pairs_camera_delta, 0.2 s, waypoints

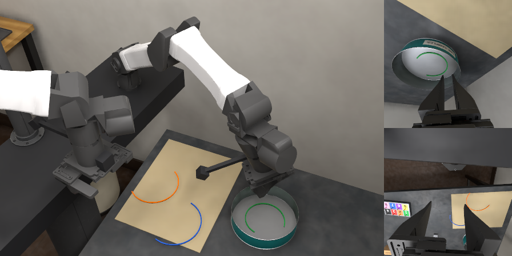R -226 104 953, 6 72 69, 56 -60 57, 75. L 154 143 1029, 42 60 68, -15 -69 70, 19. Camera 892, -5 -71 -71

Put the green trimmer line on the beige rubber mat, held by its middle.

R: position x=+0 y=+0 z=+0 | L: position x=+2 y=+15 z=+12
